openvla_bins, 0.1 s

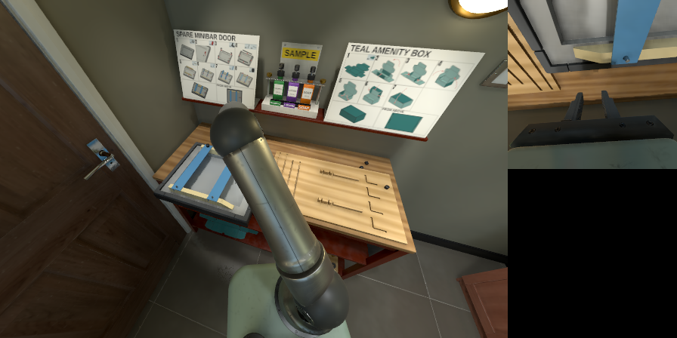R -11 -133 877, 14 24 96, -95 -23 20, 34. Base. Camera 698, 0 -66 -75

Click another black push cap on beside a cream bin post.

150 130 126 129 128 128 78 128 128 128
